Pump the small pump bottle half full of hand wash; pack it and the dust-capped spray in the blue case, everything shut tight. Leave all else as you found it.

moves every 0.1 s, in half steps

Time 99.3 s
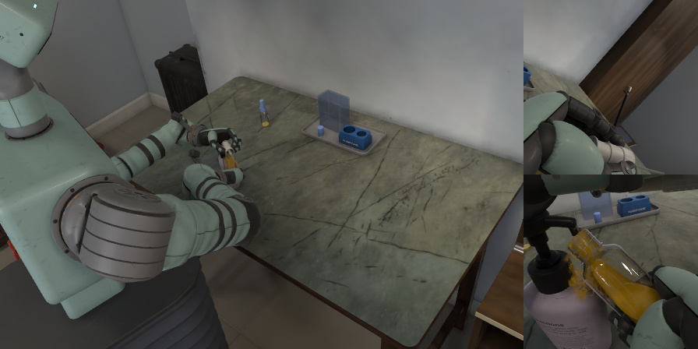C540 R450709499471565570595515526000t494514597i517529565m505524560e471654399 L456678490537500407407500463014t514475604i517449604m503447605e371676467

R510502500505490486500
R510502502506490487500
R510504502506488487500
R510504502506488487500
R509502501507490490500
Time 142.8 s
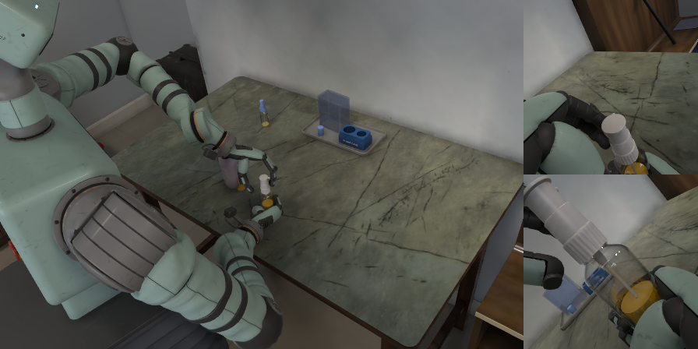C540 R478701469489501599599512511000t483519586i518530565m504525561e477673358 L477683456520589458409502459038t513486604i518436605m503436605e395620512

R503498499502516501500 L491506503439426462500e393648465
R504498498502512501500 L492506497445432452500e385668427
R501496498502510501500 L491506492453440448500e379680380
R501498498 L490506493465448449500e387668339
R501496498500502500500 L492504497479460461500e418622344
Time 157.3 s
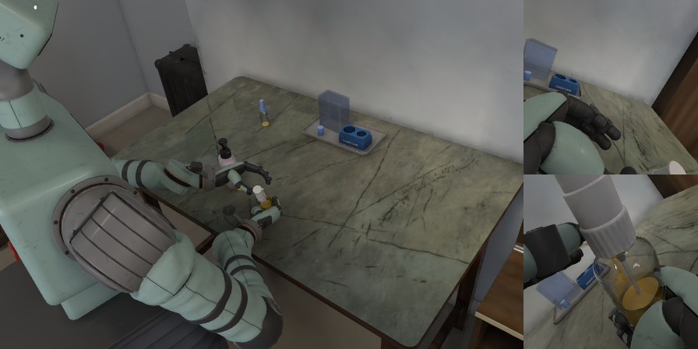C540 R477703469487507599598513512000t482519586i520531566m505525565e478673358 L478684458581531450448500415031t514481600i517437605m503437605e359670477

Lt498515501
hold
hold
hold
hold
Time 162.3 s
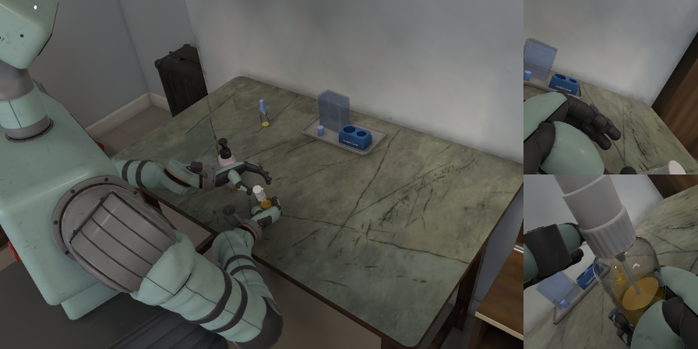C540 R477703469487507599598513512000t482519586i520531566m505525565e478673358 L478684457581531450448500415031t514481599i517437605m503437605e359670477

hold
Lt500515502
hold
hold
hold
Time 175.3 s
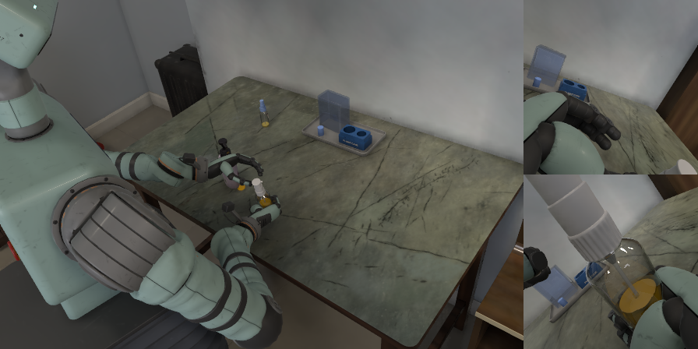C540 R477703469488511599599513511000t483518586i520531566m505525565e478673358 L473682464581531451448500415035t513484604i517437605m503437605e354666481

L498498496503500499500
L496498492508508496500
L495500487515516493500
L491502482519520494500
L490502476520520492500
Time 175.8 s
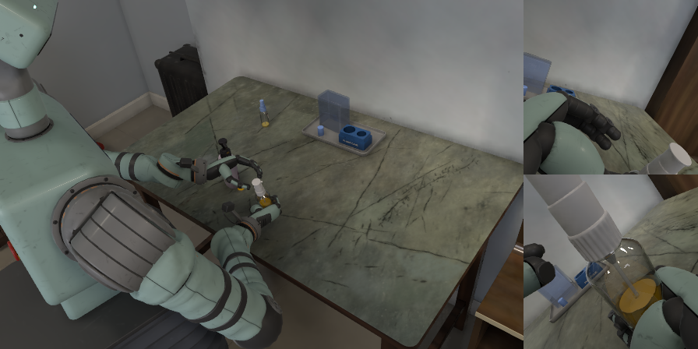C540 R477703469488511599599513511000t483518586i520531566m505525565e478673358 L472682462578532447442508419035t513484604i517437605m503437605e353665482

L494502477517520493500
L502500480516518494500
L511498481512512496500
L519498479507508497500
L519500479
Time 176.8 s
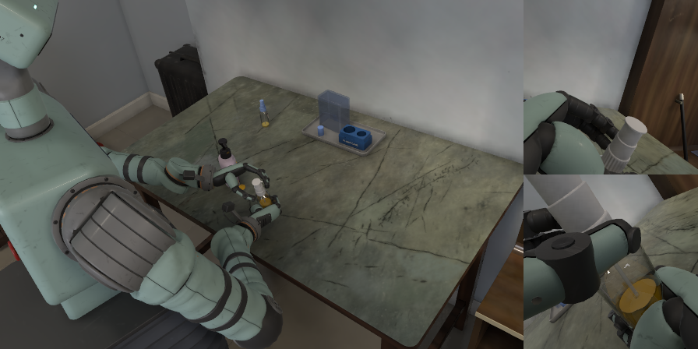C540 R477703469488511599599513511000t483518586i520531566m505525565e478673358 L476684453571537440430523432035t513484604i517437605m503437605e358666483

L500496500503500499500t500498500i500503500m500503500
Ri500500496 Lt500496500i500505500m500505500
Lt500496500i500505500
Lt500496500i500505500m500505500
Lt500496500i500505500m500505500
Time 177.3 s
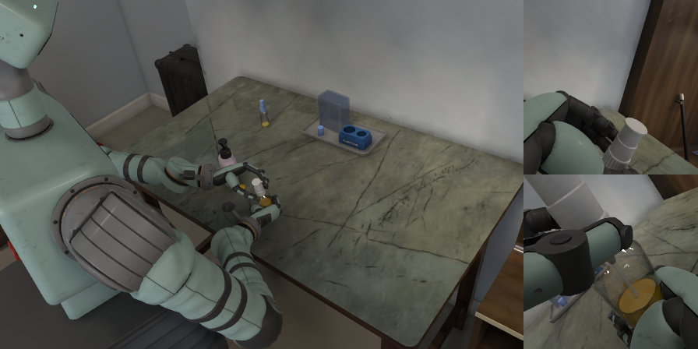C540 R477703469488511599599513511000t483518586i519530567m505525565e478673358 L476684453571537440430524432027t513481604i517442605m503441605e359666483

Rm500500498 L498498499i500505500m500505500
Lt500496500i500506500m500505500
Lt500496500i500501500m501500500
L499498497499500502500t500498500
Lt501491497i500508497m500504498
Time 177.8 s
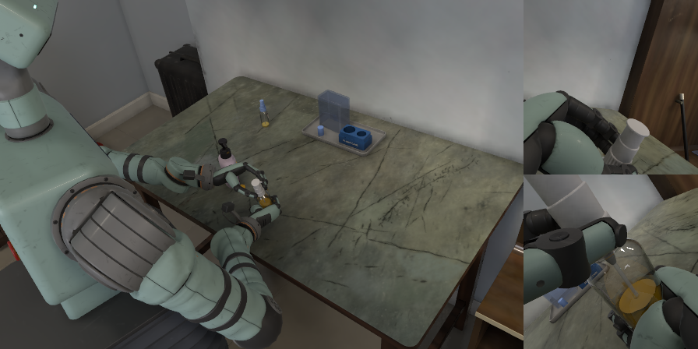C540 R477703469488511599599512511000t483518586i519530567m505525566e478673358 L476684453571537440430523432020t513477605i517445606m504445606e359666483

R498496499503498499500 L500496500497496501500t502481493i499516494m500509496
R497496498504494498500 L500496500494494501500t503473489i499521491m500512495
R497496498505490496500 L502496501493492503500
R497496498507490497500 L502496501492490504500i500519492
R498494499509490497500 L503496502489488505500t504473489i501518493m500509497
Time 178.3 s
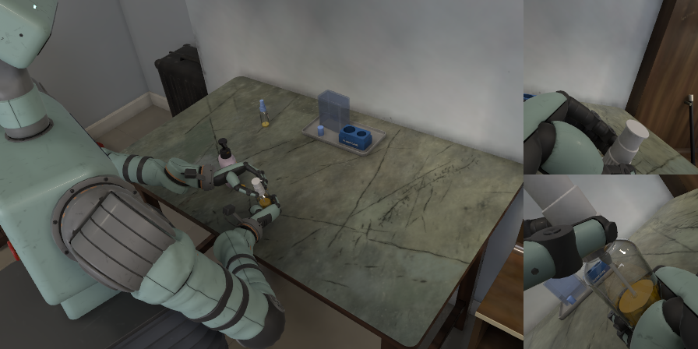C540 R476702470482507598598510517000t483518586i519530567m505525565e479672358 L476684454574536443434518427015t512476604i515449605m503448604e359667482

R497494498511488495500 L502496504489488505500t504472488
R495494497511486495500 L501496506489488505500
R495494497509486497500 L501496506489488505500
R495494497509488497500m500501499 L501496503491488503500
R498496496509488497500m500501500 L501498503491488503500
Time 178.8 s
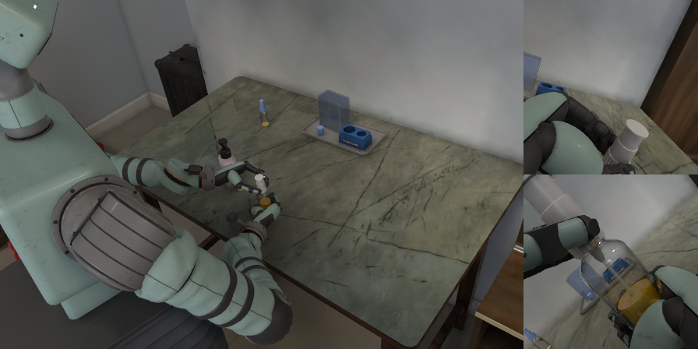C540 R475701470472501596596505528000t483519586i519531567m505525564e483670359 L477683456578534447441509419015t512476604i514448605m503447605e359669479

R498496496508490498500t500500499 L499498504491488503500
R498494496508490498500 L499496504492490502500
R498494496507492497500 L499496502492492502500
R498494496506494499500m500501499 L499498502494494501500
hold
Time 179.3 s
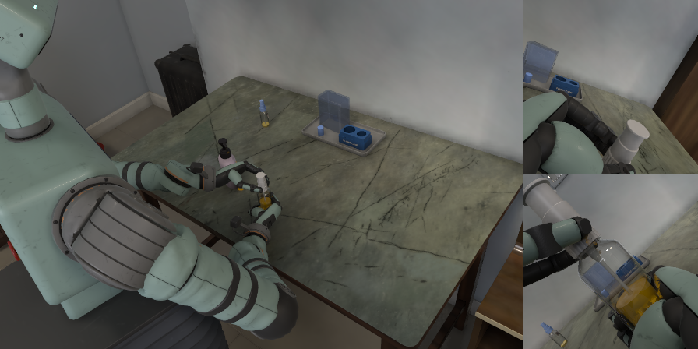C540 R474701469463496593593500537000t483518586i519531568m505525564e485668360 L478683457582531452449501414015t512476604i514448605m503447605e359671475

hold
Rt501500499m500500499
Rt501500498
hold
Lt504469485i502522490m501511496
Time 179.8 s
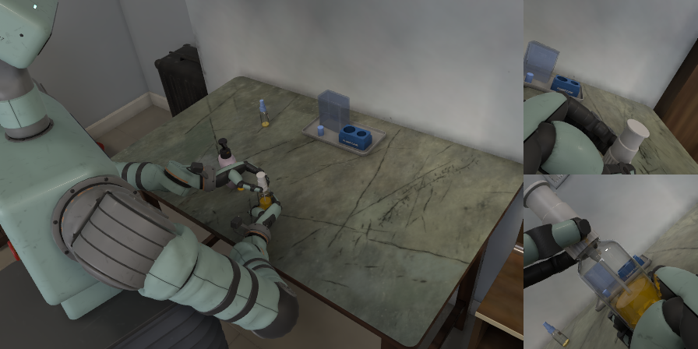C540 R473701469463495593593500537000t484518584i519531567m505524564e485668361 L478683457582531452450501414015t512476604i514448605m503447605e359671475

Rt500500499 Lt505462479i502527486m501513494
R499496497502498501500t500499499m500500499 L497496501503502499500t506461478m501514494
L497496501500502500500t506460477i498528485m501516493
R499496497500498500500t499499500m500500498 L500498500499502502500
R499496497500494500500t499499500 L498498499499506502500
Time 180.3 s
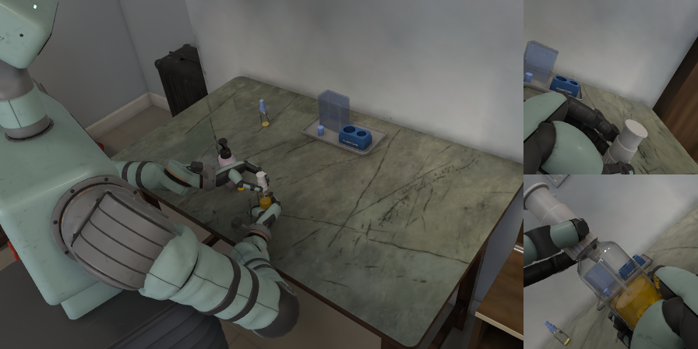C540 R473701469462495592592500539000t484517583i519531567m505523564e486668361 L478683457582531451449500414014t511475604i519450605m502448605e359670476

R498496496502490501500 L497498501500510500500
R498496496503488499500 L499498502500512500500t507459476i497525486
R498496496503488499500 L500498500500514500500e508478537
R496496495500486500500 L498498499500514500500
R496496495500486500500 L498498499499514502500
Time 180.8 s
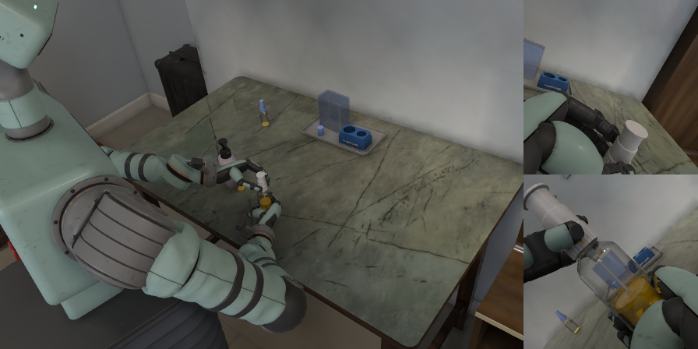C540 R472701468452495588588499548000t483516583i519531568m505524564e489666361 L478683457576531443440500420014t512476604i518451605m502448605e360666483

R495494497502484501500 L498498499499516502500
R497494498502486501500 L498498499500514500500
R499496497500490500500 L498498499500510500500
hold
hold
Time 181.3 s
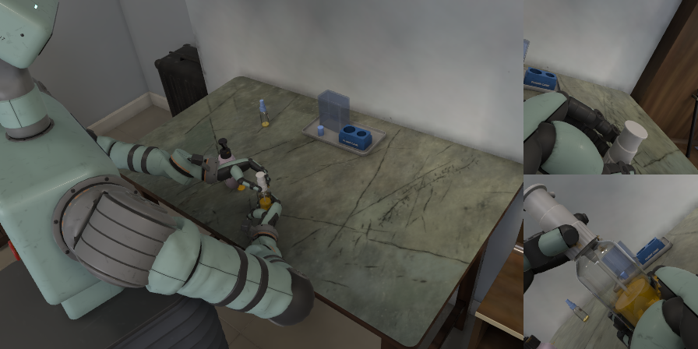C540 R471701468445495583583500555000t483516583i519532568m505524564e492663363 L478683457571532437434500425014t512476604i518451604m502449604e362663488

R499494497
hold
hold
hold
hold
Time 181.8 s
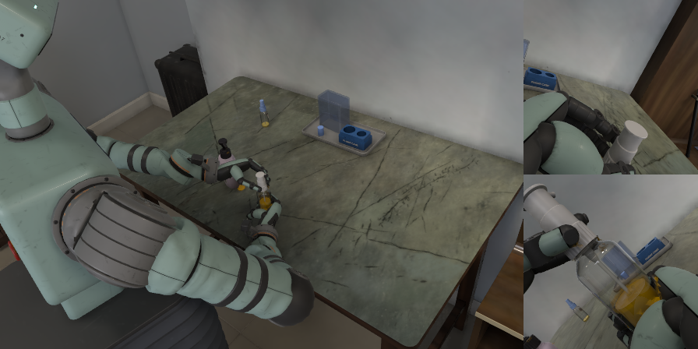C540 R471701468445495583583500555000t483516583i519532568m505524564e492663363 L478683457571532437433500425014t512476604i518451604m502449604e362663488

hold
hold
hold
R499494497500494500500 L498498499500504500500t508458475i498525487m502514494
R498494496500488500500 L497498501499508502500
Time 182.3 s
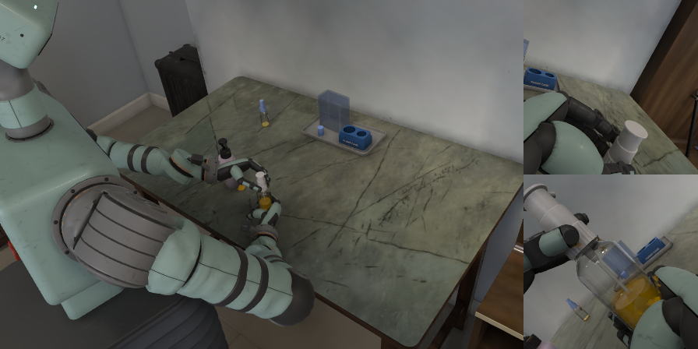C540 R471701468444495583583500556000t483516583i519532568m505524564e493663363 L478683457571532437433500426014t512476604i518451605m502449604e362662489

R498496496502486501500 L497498501499508502500
R498496496502486501500 L497498501500508500500
R498494496500486500500 L497498498500510500500
R498494496501486498500 L497498498499510502500
R498494496501486498500 L498498499499508502500
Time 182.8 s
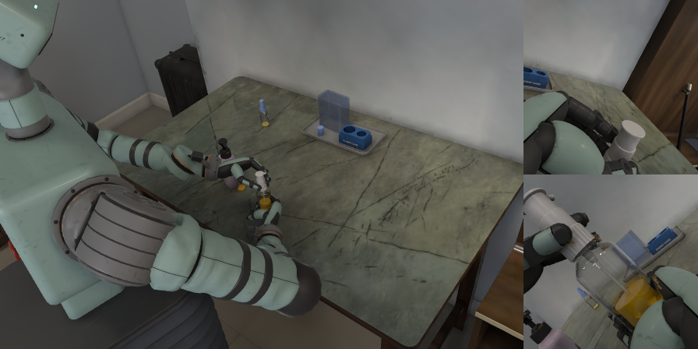C540 R470701467435495576576499565000t483516583i519532568m505524564e496660365 L478683458566532432428500430013t515476604i518451605m501449604e363659492

R498494496500486500500 L498498499500508500500
hold
hold
hold
Lt503459475
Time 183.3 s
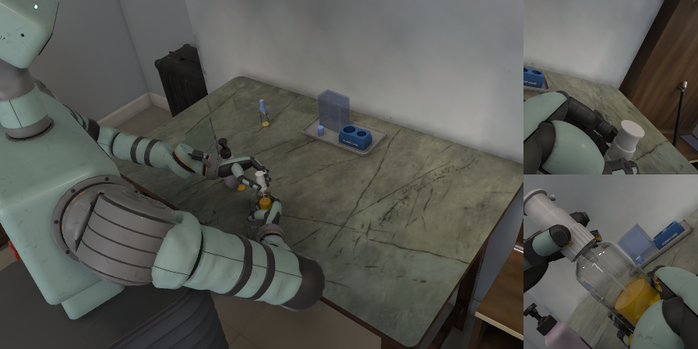C540 R469701467432495573573500569000t484515583i519532568m505524564e497658366 L478683458564532430426501432013t515476604i518451605m501449604e364658494

hold
hold
Lt501469485i499518492m502510496
L498498496500504500500t500490497i500505498m501503499
Lt500501500i501499500m500499500
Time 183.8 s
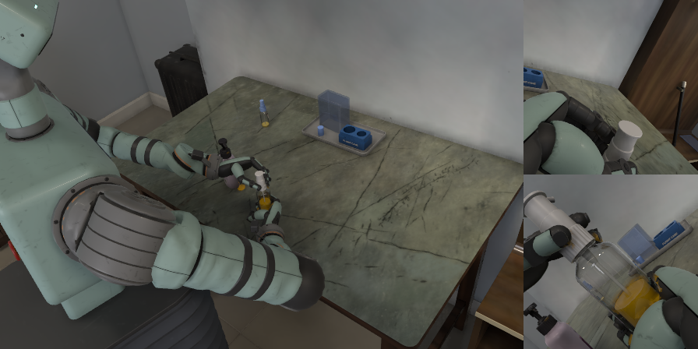C540 R469701467431495573573500569000t484515583i519532568m505524564e497658366 L478683458564532430426501433013t514475604i517451605m502449604e364658494

L497500498499502502500t501502500i501499500
L497498498501498506500t500501500i500499500m499498500
L497496498506494509500t500501500i500498500m499498500
L497496498513490516500t499505500i500494500m500494500
L498494496519486525500t498509500i500488500m501488500
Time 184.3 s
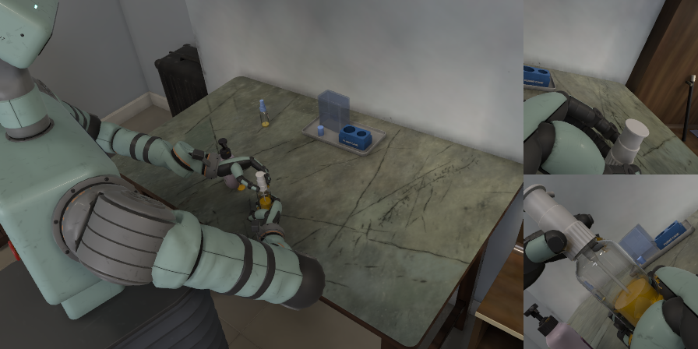C540 R470701467431495572572499569000t483516583i519532568m505524564e497658367 L478683458564540434429499430022t516480605i518446605m501445605e365655497

L499492494524482532500t497507499i499488499m502491500e546470529
L497492493529480535500t498503500i500493500e555480519
L499494494530480538500i500498500e559498502
L500494493530480538500
L500492493526482533500
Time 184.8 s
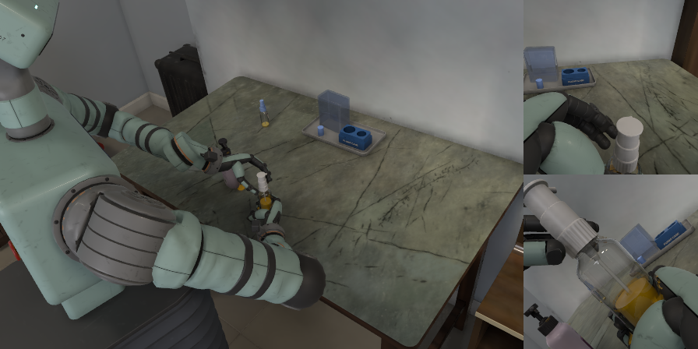C540 R470701467431495572572499569000t483516583i519532567m505524564e497658367 L477683457555573460444497417037t513486605i518436605m503436605e379653499

L500492493523484526500e556518475
L501496496518488520500
L501496498513492514500
hold
L498498499502498501500
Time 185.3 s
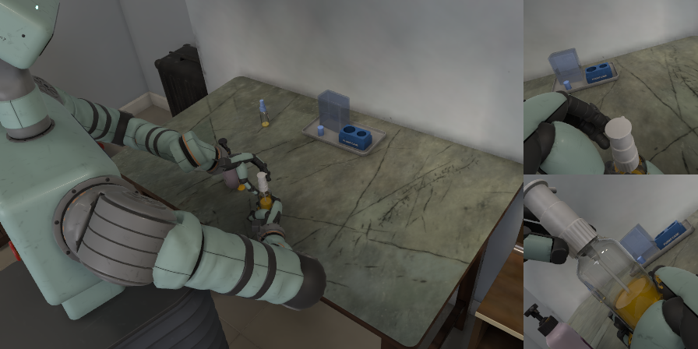C540 R470701466431495572572499569000t483516583i519532567m505524564e497658367 L477683457545586476452500412037t513486605i518436605m503436605e389656494

L498498499
hold
L499496497t500496500i500502500m501502500
L502494494502500504500t500494500i500505500m501504500
L504492491504500505500
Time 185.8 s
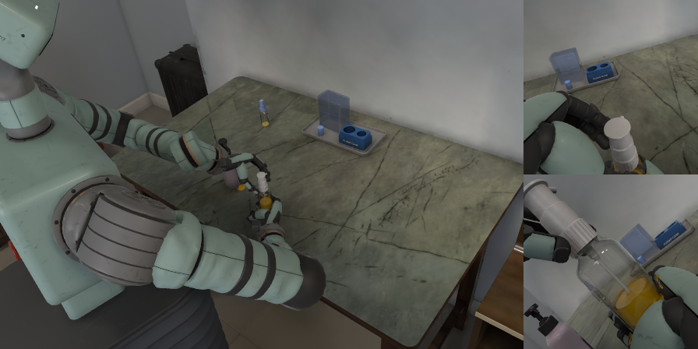C540 R470701467431495572572499569000t483516583i519532567m505524564e497658367 L477683457544587476453500412033t513483605i518438605m503438605e390657493

Lt500495500i500504500m500504501
L499496497t499495500i500504500m500504501
Li500504500m500504500
Lt500495500i500504500m500506500
Lt500496500i500504500m500506500
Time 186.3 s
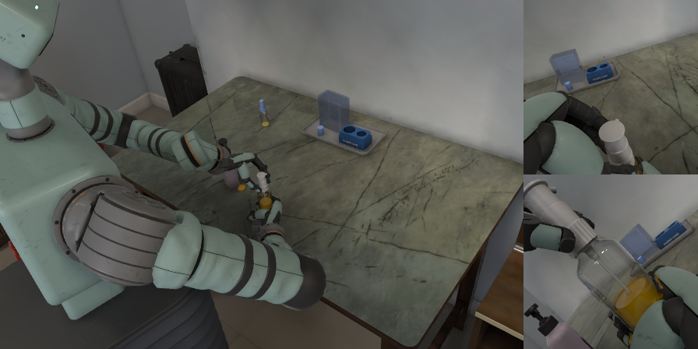C540 R470701467431495572572499569000t483516583i519532567m505524564e497658367 L478682456543587477453501412021t512477605i518444605m504443605e391657492

Lt500500499i500501500m500505500
Lt500498499m500501499
Lt501490497i500505498m500502498
Rt495498503i500499506m500500509 Lt502482495i499510497m500504498
Rt494498504i500500507m500505514 Lt502481494i499511497m500505498
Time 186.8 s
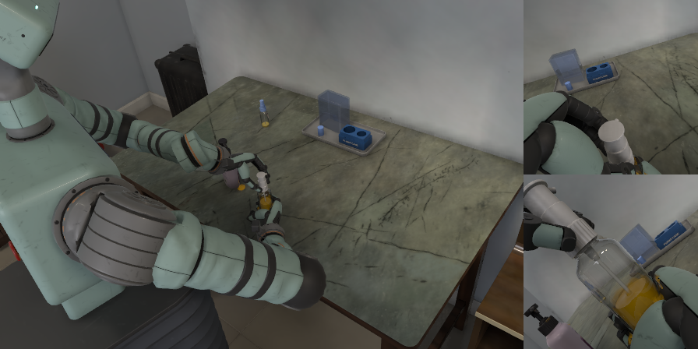C540 R470701467431495572572499569000t482515584i519532569m505524565e497658367 L478682456543587477453501412016t513475604i518445605m503446605e391657492

Rt495503505i499509513m500508516 Lm500506498
Rt498507504i498510512m499510515
Rt500508503i499512512m499512515 Li500511496
Ri499514510m499514513
Ri499515509m500516512
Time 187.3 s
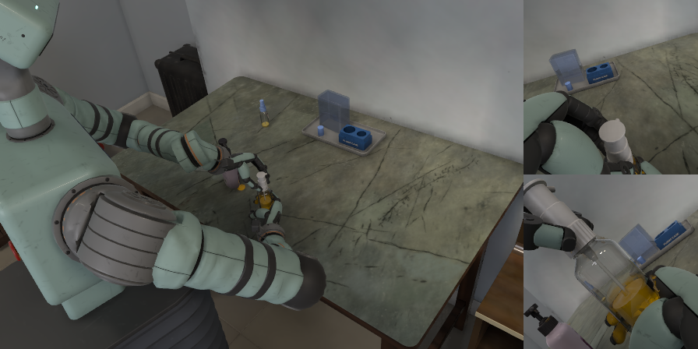C540 R470701466431495572572499569009t478520590i517545587m504538590e497658366 L478682456543587478453501412015t512474604i518446605m503446605e391657492

Ri500512508m500518511 Lt502482494m501507498
Ri500508506m500519509 Li499511497
Ri500505505m500520507
Ri500505505m499520505 Li499512496
Ri500505504m500516503
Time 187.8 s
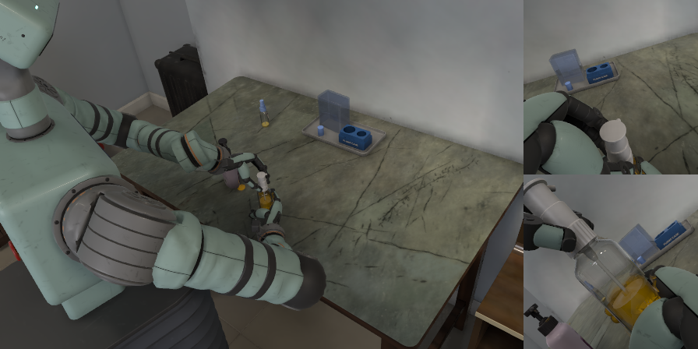C540 R470701466431495572572499569029t478521590i517559597m504567604e497658367 L478682456543587478453501412015t512474604i518446605m504446605e391657492

Ri500506504m500509502
Ri500506504
Ri500506503 Lt503481493
R497496501i500506503
R496496502i500507502
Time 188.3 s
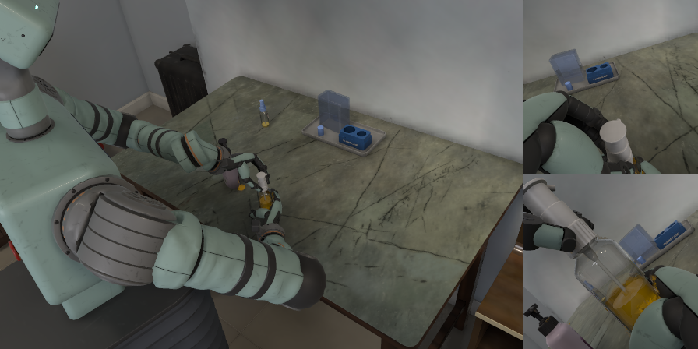C540 R470701467431495572572499569038t478521590i517568603m504576606e497658367 L478682456543587478453501412015t512474604i518446605m504446605e391657492

Ri500507502
Ri500506501
hold
hold
R511494484500508500500 L498478499
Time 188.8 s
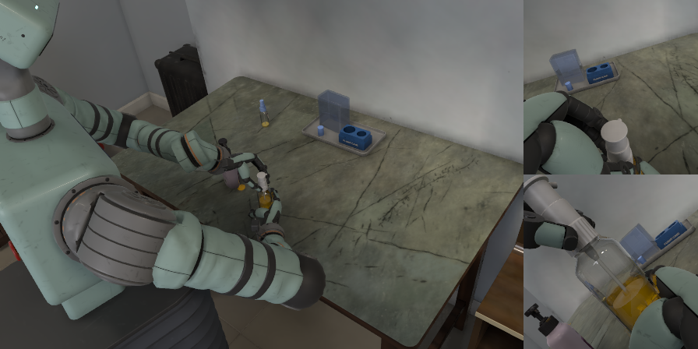C540 R469701467431495572572499569042t478521590i517576605m504576606e497658367 L478682456543587478453501412015t512474604i518446605m504446605e391657492

R522490472500516500500e507504466 L498458499e512492504
R519484472503524499500 L499442497e519488504
R510480478503530499500 L499432497e523490502
R507480483500534500500i501500500m500501499 L499430497
R506480485500532500500 L498436499
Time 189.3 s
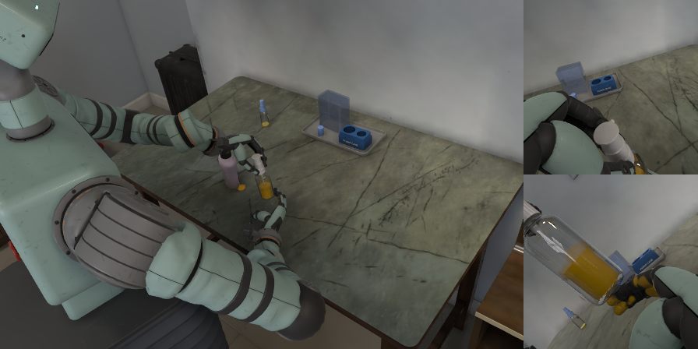C540 R474698462447495585585499553042t478521590i517576605m504576606e495663354 L478669456543587477453501412015t513474604i518446605m504446605e396656492

R505484486502524501500 L498450499
R504488491502518501500 L500466500
R501492496500510500500 L500482500
hold
hold
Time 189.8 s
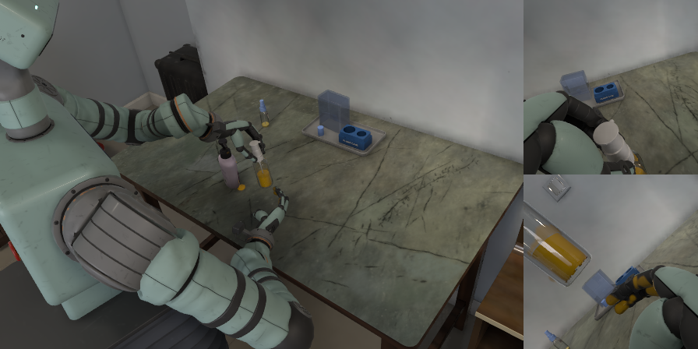C540 R476695459463495593593499537043t478521590i518576605m504577605e491667349 L478660456543587477453501412015t513474604i518446605m504446605e399655491

hold
hold
hold
hold
hold
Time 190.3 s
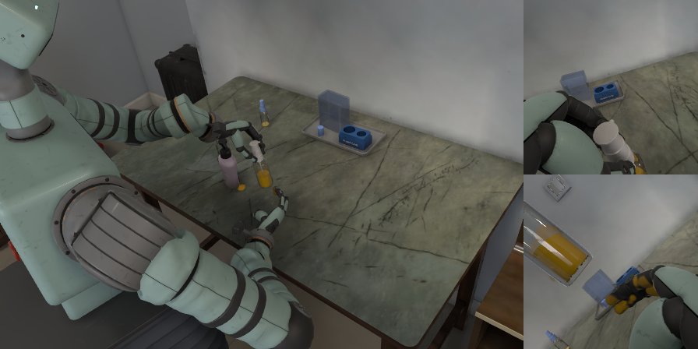C540 R476695459463495593593499537043t478521590i518576605m504577605e491667350 L478660456543587477453501412015t513474604i518446605m504446605e399655491

hold
hold
hold
B502500496
B509502484
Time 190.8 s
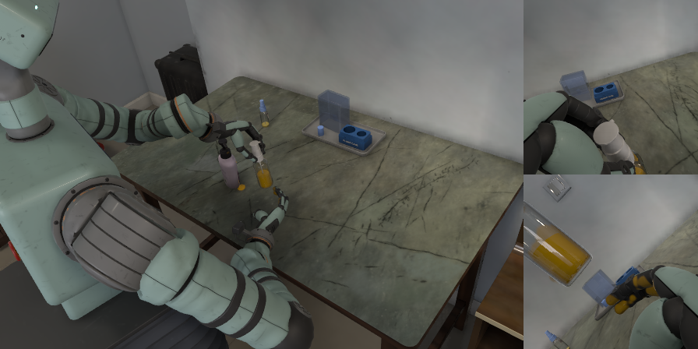C540 R476695459463495593593499537043t478521590i518576605m504577605e491667349 L478660456543587477453501412015t513474604i518446605m504446605e400655492

B518504466
B526504451
R505502506 Lt502484494i499511496 B531505443
Lt501488496i499508497m500505498 B532505443
B528504450
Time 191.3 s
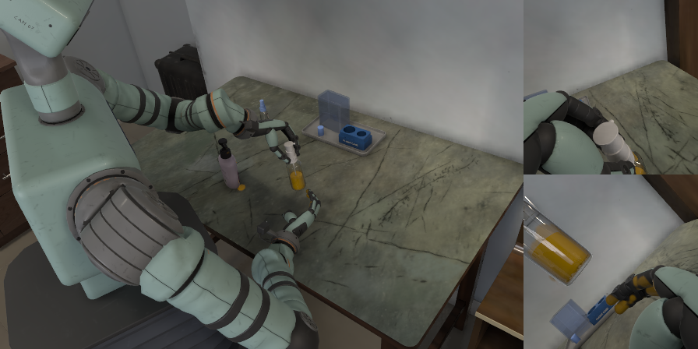C540 R499695456480495598598500520043t478521590i518576605m504577605e493667345 L500660452538587470437501422015t513474604i518446605m504446605e428655500

B520503463
B509502481
hold
hold
hold
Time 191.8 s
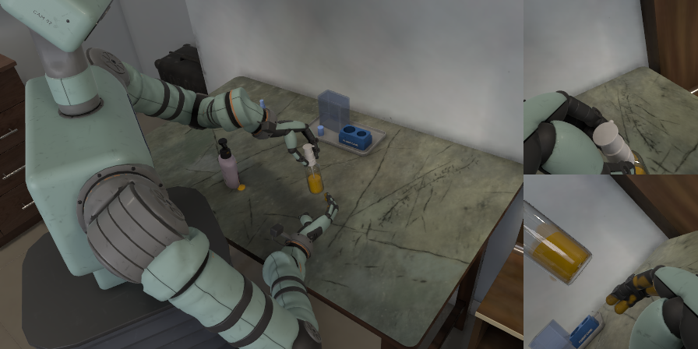C540 R506695452487494599599499513043t478521590i518576605m504577605e493667342 L507660448537587467432501427015t513474604i518446605m504446605e440655502

hold
hold
hold
hold
hold
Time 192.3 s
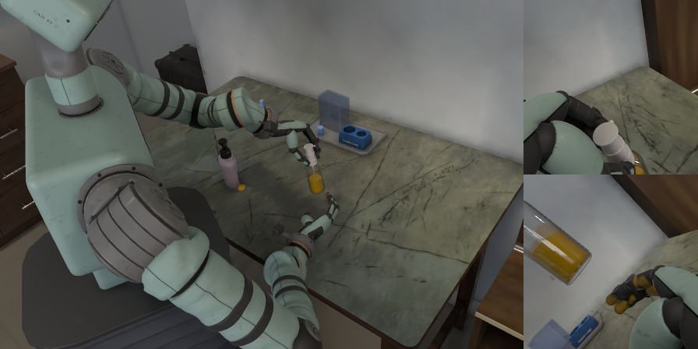C540 R507695452487495599599499513043t478521590i518576605m504577605e493667342 L508660449536587467432501427015t513474604i518446605m504446605e440655502

hold
hold
hold
hold
hold
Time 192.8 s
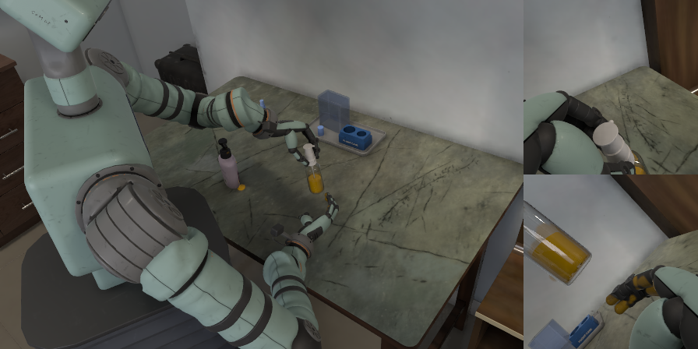C540 R506695452487495599599499513043t478521590i518576605m504577605e493667342 L507660449536587467432501427015t513474604i518446605m504446605e440655502

hold
hold
hold
hold
hold
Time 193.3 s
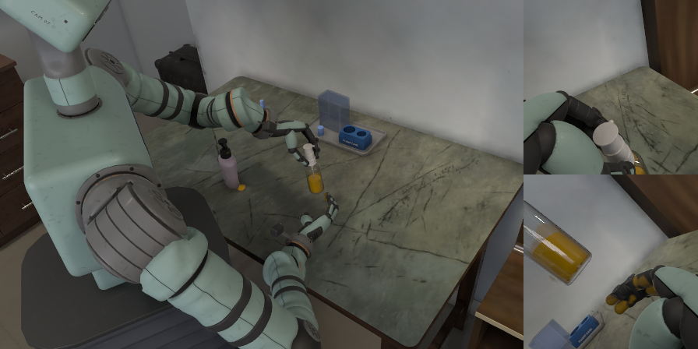C540 R506695452487495599599499513043t478521590i518576605m504577605e493667342 L507660448536587467432501427015t513474604i518446605m504446605e440655502

hold
hold
hold
L510504531502498501500
L522510564506498502500
